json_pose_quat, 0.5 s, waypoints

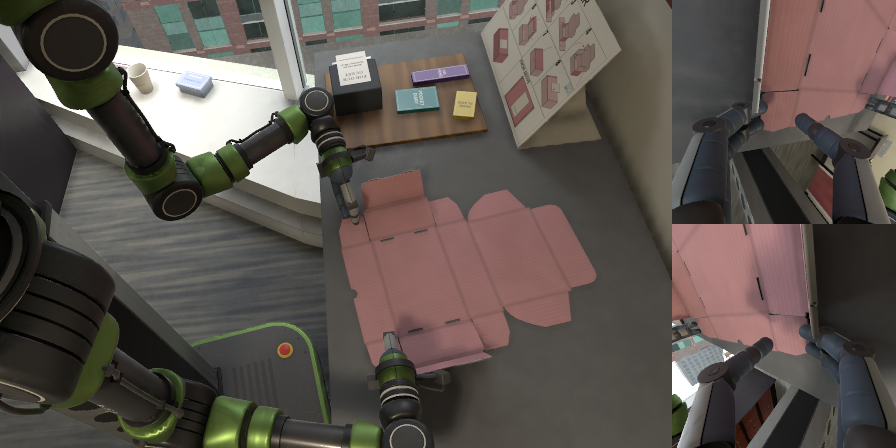R 419 -161 844, 8 56 -82, -11 -82 -57, 32, tips 0 -21 145, 12 25 147, -12 32 149. L 424 165 845, 6 -57 -82, 8 -82 57, 32, tips 0 21 145, 12 -26 148, -12 -30 148. Base. Camera 357 -465 1789, 2 55 -84, 97 -22 -11
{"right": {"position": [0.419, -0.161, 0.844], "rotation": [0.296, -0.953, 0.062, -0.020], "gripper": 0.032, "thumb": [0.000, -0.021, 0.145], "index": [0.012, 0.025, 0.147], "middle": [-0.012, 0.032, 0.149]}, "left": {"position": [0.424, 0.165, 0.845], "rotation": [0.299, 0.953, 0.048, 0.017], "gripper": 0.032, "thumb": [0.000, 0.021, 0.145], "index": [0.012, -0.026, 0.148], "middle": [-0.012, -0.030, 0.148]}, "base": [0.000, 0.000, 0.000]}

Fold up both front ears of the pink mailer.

{"right": {"position": [0.418, -0.111, 0.878], "rotation": [0.206, -0.978, 0.037, -0.007], "gripper": 0.017, "index": [0.012, 0.019, 0.146], "middle": [-0.012, 0.005, 0.142]}, "left": {"position": [0.421, 0.114, 0.878], "rotation": [0.203, 0.979, 0.020, 0.008], "gripper": 0.018, "thumb": [0.000, 0.021, 0.146], "index": [0.012, -0.019, 0.146], "middle": [-0.012, -0.007, 0.143]}}
